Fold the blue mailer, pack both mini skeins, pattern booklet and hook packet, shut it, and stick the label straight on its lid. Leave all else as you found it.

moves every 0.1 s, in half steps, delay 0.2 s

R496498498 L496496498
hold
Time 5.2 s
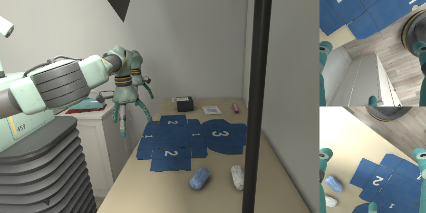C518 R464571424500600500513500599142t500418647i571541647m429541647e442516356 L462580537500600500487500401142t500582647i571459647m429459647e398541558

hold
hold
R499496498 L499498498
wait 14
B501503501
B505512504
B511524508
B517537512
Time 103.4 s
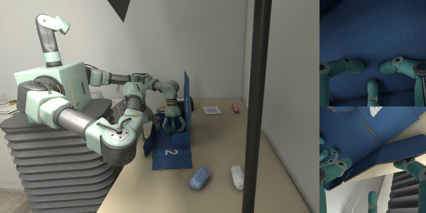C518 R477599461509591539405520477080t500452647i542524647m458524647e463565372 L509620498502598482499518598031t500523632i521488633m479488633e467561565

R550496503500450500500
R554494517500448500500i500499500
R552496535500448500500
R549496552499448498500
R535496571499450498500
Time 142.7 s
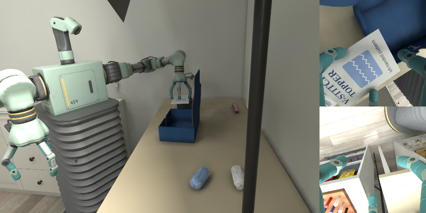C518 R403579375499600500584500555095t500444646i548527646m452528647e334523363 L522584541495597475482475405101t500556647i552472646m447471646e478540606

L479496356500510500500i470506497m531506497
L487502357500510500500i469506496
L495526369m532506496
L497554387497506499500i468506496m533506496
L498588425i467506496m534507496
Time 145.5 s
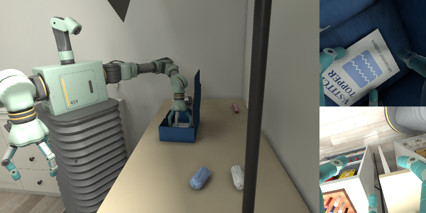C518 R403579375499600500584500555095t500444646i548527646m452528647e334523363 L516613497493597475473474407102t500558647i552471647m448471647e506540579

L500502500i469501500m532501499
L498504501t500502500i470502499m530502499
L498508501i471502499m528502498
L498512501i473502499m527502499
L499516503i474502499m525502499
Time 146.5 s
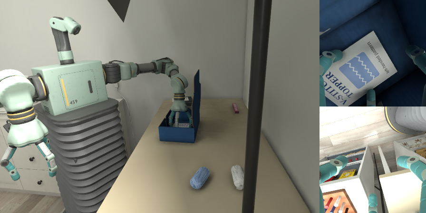C518 R403579375500600500584500555095t500444646i548527646m452528647e334523363 L516613497493597476472475407115t500570647i551463648m447465648e506540578

L464520449497486502500i483503500m517501500e526506459
L459518441494484502500i482506501m514506501
L456518438494484502500i483508502m511509502
L455518439494484502500i483509502m509512503
L457518439492484503500i484510502m507514504
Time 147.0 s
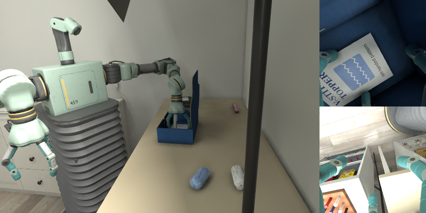C518 R403579375500600500584500555095t500444646i548527646m452528647e334523363 L512614490495597478479477405122t500570647i555458646m451454645e510540572

L457518442491484501500i484510502m505514504
L462518446491484501500i485509502m504515504
L468518459493486500500i487508502m503515504
L480518473i489508502m502515504
Li491508502m500514504
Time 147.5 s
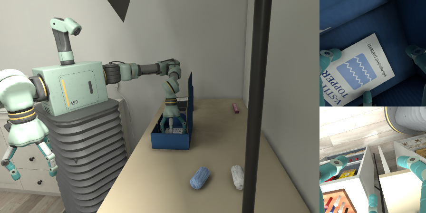C518 R403579375500600500584500555095t500444646i548527646m452528647e334523363 L505614479497597477487477403118t500570647i554464647m449458646e515541561

Li493506502m499513504
Li496504502m498511503
Li499501501m497511502
L497516499t500502500i503498501m493509501
L497512499t500504500i507496500m491505500
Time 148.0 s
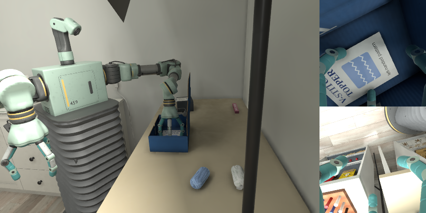C518 R403579375500600500584500555095t500444646i548527646m452528647e334523363 L503614476497597477490477403112t500570647i551471649m447466648e516542557

L497504499i509494500m491500499
L498496501i511494499m495493498
L499488503i513493499m498490498
L499476503i511494498m501491498
L498458504i504498499
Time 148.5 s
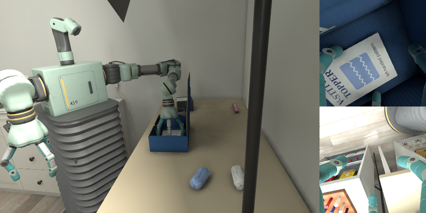C518 R403579375500600500584500555095t500444646i548527646m452528647e334523363 L503614476499597476490476404126t500574647i559466648m435471648e516542558

L497440502i500500499
L498426501m500499500
L497418499
L498422501
L498444501
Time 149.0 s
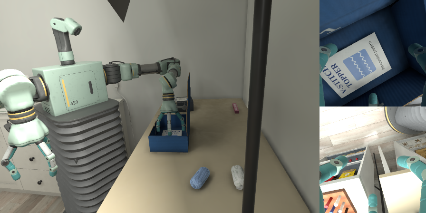C518 R403579375500600500584500555095t500444646i548527646m452528647e334523363 L503605476498597474491474404132t500574647i564463647m436464647e515539560

L498468501
hold
hold
hold
L499470506t500495500i496502500m504502500e498482501
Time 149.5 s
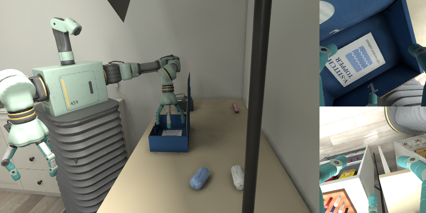C518 R403579375500600500584500555095t500444646i548527646m452528647e334523363 L503596476498597474491474404132t500574647i564463647m436463647e515536560

L501446516497498499500t500488500i490506500m510506500
L505430552495490496500i490506500m510506500
L513434592491480494500t500492500i490506500m510505500
L517444628489472491500t500495500i490506500m510506500
L520452643486468490500t500496500i490506500m510506500
L521456647486468490500t500495500i490506500m510506500
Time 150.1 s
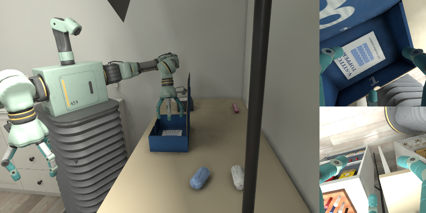C518 R403579375499600500584500555095t500444646i548527646m452528647e334523364 L504588481500596472494473404108t500563647i554469647m446469647e512533568

L522456646486468490500t500493500i496502500m504502500
L521456644486470490500t500491500i496502500m504502500
L521458644486470490500t500491500
L526460644486468490500t500502500i496502500m504502500e362550589
L531462645486468490500t500496499i489506498m511506498e369548570
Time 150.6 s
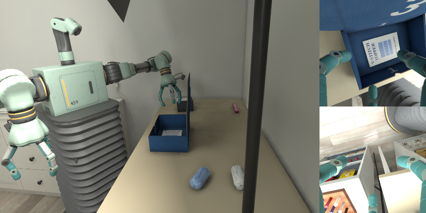C518 R403579375500600500584500555095t500444646i548527646m452528647e334523364 L509579509513592464512463408086t500554647i543475647m457475647e489539598

L543464642488468489500t500498500i498501500m502501500e384542553
L551468639488468489500t500490499i493504499m507504499e396532542
L563472636488468489500t500498500i505497501m495497501e416524529
L570476631486466490500e434520520
L581480626486466490500e459514510
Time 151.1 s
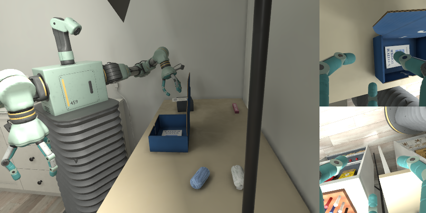C518 R403579375500600500584500555095t500444646i548527646m452528647e334523363 L517572537528587460528453417071t500547647i536479646m464479646e463548613

L590486618486466490500e479514504
L602494607487466487500e501514497
L614500592487468487500e521514491
L625506576487468487500e542512484
L632514561486468490500e558510479
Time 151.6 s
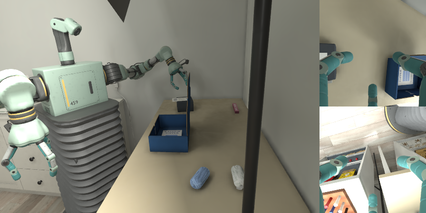C518 R403579375500600500584500555095t500444646i548527646m452528647e334523363 L534568561542581459542443430077t500547646i540477647m460477647e454552615

L638520545486466490500e568514472
L641526531487466487500
L643530516487466487500
L643532506487466487500
L643534494487468487500
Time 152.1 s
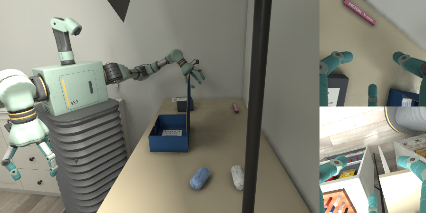C518 R403579375499600500584500555095t500444646i548527646m452528647e334523363 L561571574556574462552433446077t500547646i540477647m460477647e465554611

L643536487487468487500e587490450
L643538480487468487500e594480443
L639538475485468488500
L628534475488470489500
L613532475489472491500
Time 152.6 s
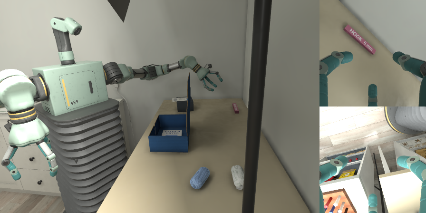C518 R403579375499600500584500555095t500444646i548527646m452528647e334523363 L590579573568566469556425465077t500547646i540477647m460477647e481553602

L598530478490476492500
L582532482492480491500
Re502500499 L566536487493482493500e573444418
Re502500499 L554544491496484493500e564480419
L537558490
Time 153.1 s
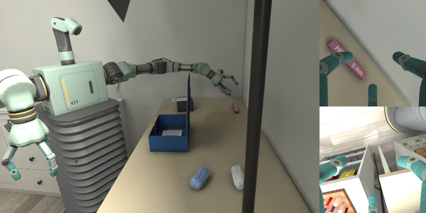C518 R403579375499600500584500555095t500444646i548527646m452528647e334523363 L612587569576560477557420481077t500547646i540477647m460477647e498540589

L522570490
L507562496
hold
L496512501
hold
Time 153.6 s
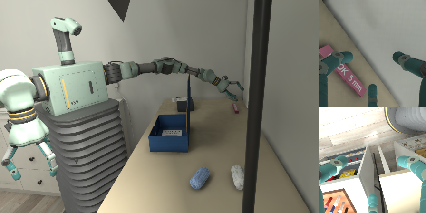C518 R403579375499600500584500555095t500444646i548527646m452528647e334523363 L621598567579558481556418486077t500547646i540477647m460477647e507540577

hold
hold
L502514492498500497500
L507530486497500492500
L511546483496500491500
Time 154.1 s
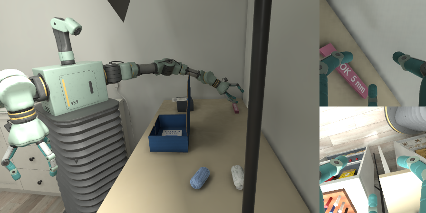C518 R403579375499600500584500555095t500444646i548527646m452528647e334523364 L621600567580558481556418486077t500547646i540477647m460477647e507541576

L509548484499498491500
L504542492
L501532497
L497520499
L494508499500500500500
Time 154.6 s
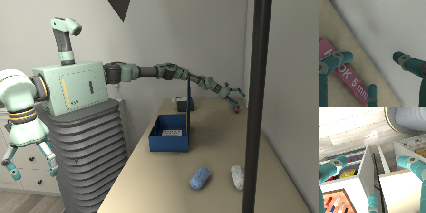C518 R403579375499600500584500555095t500444646i548527646m452528647e334523363 L623607565582554481552416488077t500547646i540477647m460477647e509549572

L481500496502502511500
L467498493504502521500
L452498493505502530500i500497500
L440498496507500532500m499497500e490436528
L432498499508498533500i500496500e483448535
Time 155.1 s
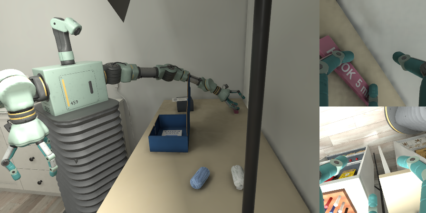C518 R403579375499600500584500555095t500444646i548527646m452528647e334523363 L621610564580556481555417487076t500547646i541479647m460478647e509549572

L426498501507498536500m499497500
L425500499509498539500i501495500
L422500499510498541500m499497500
L424502498510500541500e482492524
L422502499510500541500i501495500e486498519
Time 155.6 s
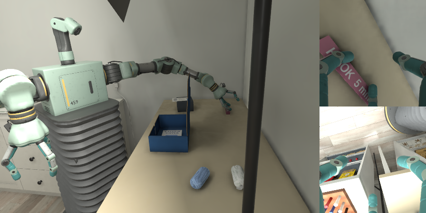C518 R403579375499600500584500555095t500444646i548527646m452528647e334523363 L609611564565574484572433483077t500547646i540478647m460477647e506539579

Re502502499 L424502498509500542500e492504513
L423502496510500544500
L426502496509500542500i500495500m499499500
L430502496508500538500m500501500
L447492497507500532500m500502500
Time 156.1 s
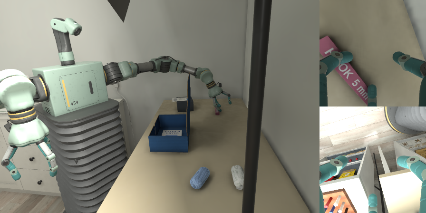C518 R403579375500600500584500555095t500444646i548527646m452528647e334523364 L594612563543590490587456479079t500547646i541476646m459475647e503538583

Re503500498 L469482497505500523500i500498500e512498482
L487468499503500515500i500501500e512498482
L494458499i500503500
L497462499i500503500
L497472499
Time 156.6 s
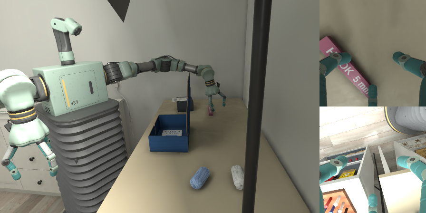C518 R403579375499600500584500555095t500444646i548527646m452528647e334523363 L584611563523597495594476477079t500547646i541473646m459476647e504537582

hold
Li500501500
hold
hold
L491498501501498504500t500494497i495503498m505503497
L484502506503498508500t500489492i490506490m511506490
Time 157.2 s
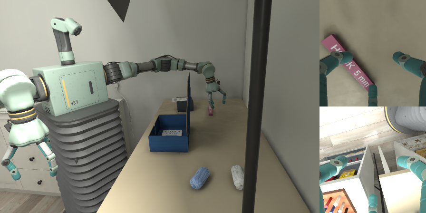C518 R403579375499600500584500555095t500444646i548527646m452528647e334523363 L584607563522597495595478478079t500547646i541476646m459476647e504537582

L477508508503498512500t500488489i490506489m510506489
L472514512504498517500t500490491i494503495m505503495
L469516511503496519500t500495499i496502500m504502500
L467516512503496519500t500503502i497502496m502501496
L467514512505496518500t500502500m503501495
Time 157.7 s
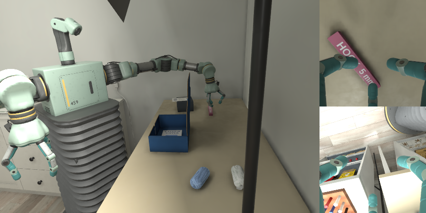C518 R403579375499600500584500555095t500444646i548527646m452528647e334523363 L581609564515599496596484478053t500533635i531482637m469483637e504537581

L467514512505498518500t500500497
L472512512504498517500t500497495m500500498
L476512511502498513500t500497499i497502498m503502498
L484522506501498509500t500495499i492505496m508505496
L491534504t500500499i501499500m499500500
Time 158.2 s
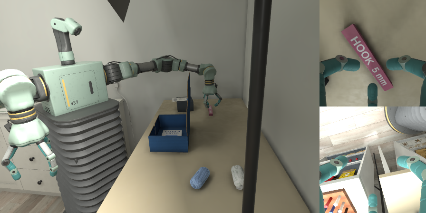C518 R403579375499600500584500555095t500444646i548527646m452528647e334523363 L575612567503600499598497480048t500533634i527484633m473484633e506537579

L494542502i503498501
L496538501
L497524499
hold
hold
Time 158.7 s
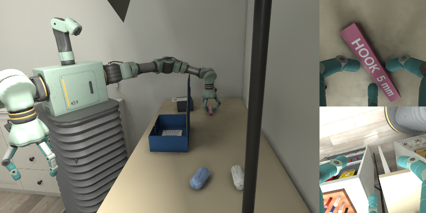C518 R403579375499600500584500555095t500444646i548527646m452528647e334523363 L574619567499600500598501481047t500532633i527484632m473484632e507538576

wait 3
Lt500496500i497502500m504502500
Lt500488500i490506500m510506500
Lt500489500i490506500m510506500
Lt500488500i490506500m510506500
Lt500500499i500501499m500501499
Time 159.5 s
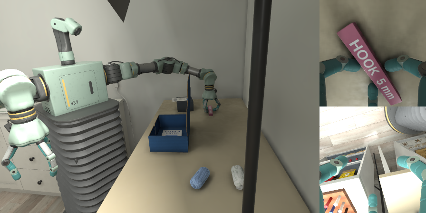C518 R403579375499600500584500555095t500444646i548527646m452528647e334523363 L574620567500600500598500481040t500528633i525486633m475486633e508539576

L496498501t500498497i499502497m502502497
Lt500496495i496504495m504504495
hold
Lt500494497i495505497m505505497
L497494499t500494498
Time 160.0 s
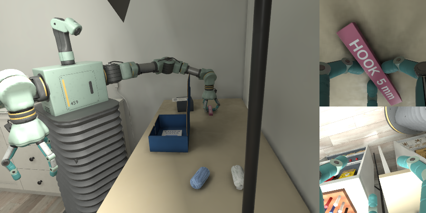C518 R403579375499600500584500555095t500444646i548527646m452528647e334523363 L574621567500600500598500481030t500524632i519488632m481488632e508539576

Li497505498m503505498
hold
L497494499
hold
Li498506498m502506498
hold
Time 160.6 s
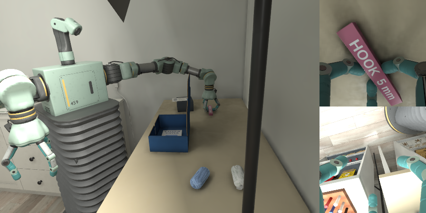C518 R403579375499600500584500555095t500444646i548527646m452528647e334523363 L574620567500600500598500481028t500524632i517488631m483488631e507539576

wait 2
L497480499
L497460499i499506498m501506498
L497426499497500499500
L497398499493500500500
L495374503485500503500
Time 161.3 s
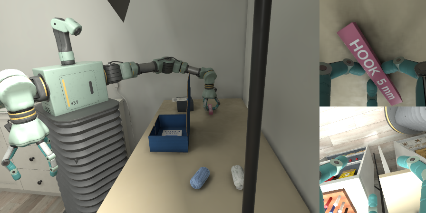C518 R403579375499600500584500555095t500444646i548527646m452528647e334523363 L574617567500600500598500481027t500524632i517489631m483489631e507538577

L488366503481500503500
L456382503476500504500
L420408503474500505500
L382444499474500505500
L361470493477500505500
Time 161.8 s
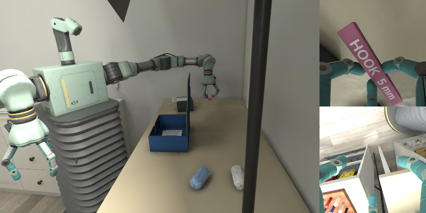C518 R403579375499600500584500555095t500444646i548527646m452528647e334523363 L571595567498599489598500481027t500524632i517489631m483489631e503535582

L351488478483500504500t500493497i500506499m500506499
L351494464
L357496444
L364496429
L373498414499500503500e456542520
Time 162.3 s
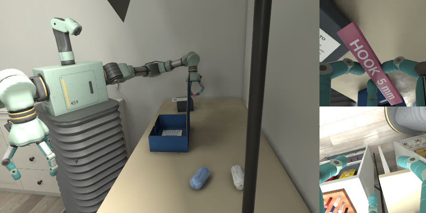C518 R403579375499600500584500555095t500444646i548527646m452528647e334523363 L545590564497597477598499481028t500524633i518489632m482489632e485548600

L381498404
L389498391506500501500
L400498382512500499500e530504480
L414498370518500498500e564480462
L428496363521500498500e594454443
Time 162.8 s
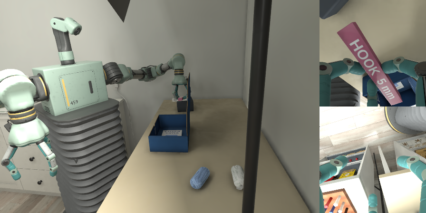C518 R403579375499600500584500555095t500444646i548527646m452528647e334523363 L522590547497598478598499481028t500524633i518489632m482489632e476556605

L444496357522500497500e617410423
L453496356522500497500
L456496354522500497500e631348375
L453496353518498498500e620348344
L445496352512498499500e605374332
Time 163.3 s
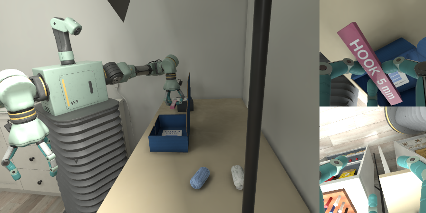C518 R403579375499600500584500555095t500444646i548527646m452528647e334523363 L510590520499600493598499481028t500524633i518489632m482489632e493546594

L438500356506500501500
L437518369
L441544386
L456580419
L471606452
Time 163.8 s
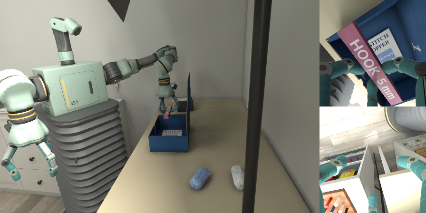C518 R403579375499600500584500555095t500444646i548527646m452528647e334523363 L500590493501600501598499482028t500524633i518489632m482489632e512521564

L486618478
L494616494
L497596499e510548472
L497572502
L497542502
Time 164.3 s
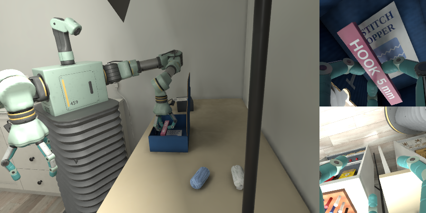C518 R403579375500600500584500555095t500444646i548527646m452528647e334523363 L495610485500600500598500482028t500524633i518489632m482489632e518528547

hold
L498506501
hold
hold
hold
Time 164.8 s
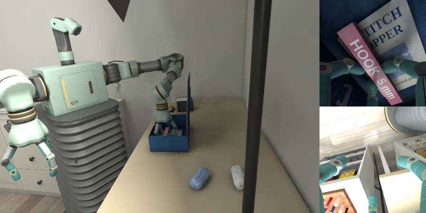C518 R403579375500600500584500555095t500444646i548527646m452528647e334523364 L495618485500600500598500482028t500524633i518489632m482489632e519532545

Lt500496498i500503499m500503499
L498496501t500499500i499500500m501500500
Lt500502500i501499500m499499500
Lt500503500i503499500m497499500
Lt500504500i504498500m496498500
Lt500507500i508496500m492496500
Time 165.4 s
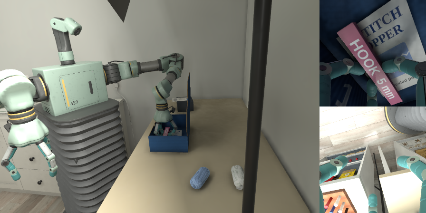C518 R403579375500600500584500555095t500444646i548527646m452528647e334523363 L495618485500600500598500482030t500526633i518488632m482488632e519532545

Lt500505499i507497500m493497500
Lt500502499
L498496501
L498494501t500499500
L498486501
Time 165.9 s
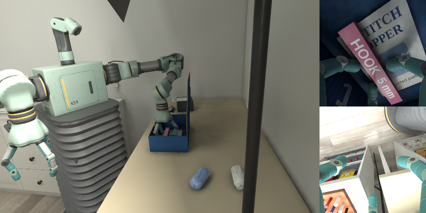C518 R403579375500600500584500555095t500444646i548527646m452528647e334523363 L495618485500600500598500482046t500532632i526485632m474485632e519532545

L498474501
L498458501
L498440501
L498428501
L498420501
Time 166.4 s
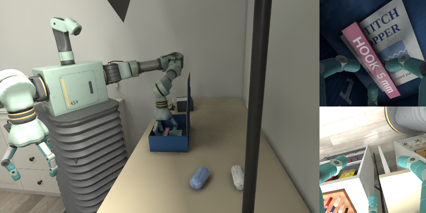C518 R403579375500600500584500555095t500444646i548527646m452528647e334523363 L495614485500600500598500482046t500531632i527484632m473484632e519531546

L498432501
hold
hold
hold
L499496503
